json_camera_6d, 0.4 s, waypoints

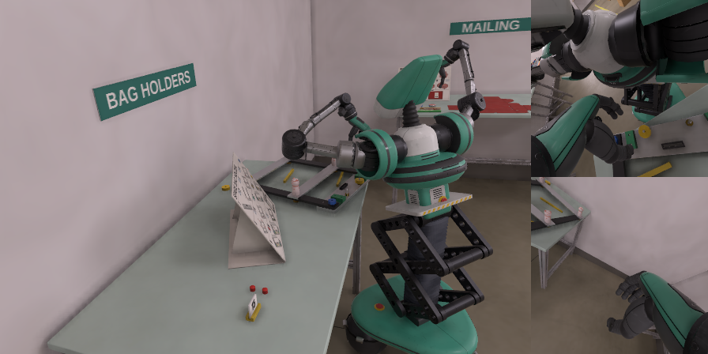R 898 -487 1996, 7 92 39, -86 -14 49, 45, tips 15 17 124, 21 76 125, 4 76 125, -13 77 122, -28 79 109. L 417 -132 1664, -4 90 43, -94 -18 28, 58, tips 15 -10 124, 24 -83 125, 6 -83 125, -10 -40 65, -22 -39 59. Base. Camera 753, -8 -92 -39
{"right": {"position": [0.898, -0.487, 1.996], "rotation": [-0.507, 0.368, -0.779, -0.859, -0.142, 0.492], "gripper": 0.045, "thumb": [0.015, 0.017, 0.124], "index": [0.021, 0.076, 0.125], "middle": [0.004, 0.076, 0.125], "ring": [-0.013, 0.077, 0.122], "little": [-0.028, 0.079, 0.109]}, "left": {"position": [0.417, -0.132, 1.664], "rotation": [-0.330, 0.395, -0.857, -0.943, -0.176, 0.282], "gripper": 0.058, "thumb": [0.015, -0.010, 0.124], "index": [0.024, -0.083, 0.125], "middle": [0.006, -0.083, 0.125], "ring": [-0.010, -0.040, 0.065], "little": [-0.022, -0.039, 0.059]}, "base": [0.000, 0.000, 0.000]}

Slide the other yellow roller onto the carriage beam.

{"right": {"position": [0.898, -0.487, 1.996], "rotation": [-0.507, 0.368, -0.779, -0.859, -0.142, 0.492], "gripper": 0.045, "thumb": [0.015, 0.017, 0.124], "index": [0.021, 0.076, 0.125], "middle": [0.004, 0.076, 0.125], "ring": [-0.013, 0.077, 0.122], "little": [-0.028, 0.079, 0.109]}, "left": {"position": [0.370, -0.216, 1.640], "rotation": [-0.125, 0.395, -0.910, -0.965, -0.260, 0.020], "gripper": 0.057, "thumb": [0.015, -0.010, 0.124], "index": [0.024, -0.083, 0.125], "middle": [0.006, -0.083, 0.125], "ring": [-0.010, -0.040, 0.066], "little": [-0.021, -0.039, 0.059]}, "base": [0.000, 0.000, 0.000]}
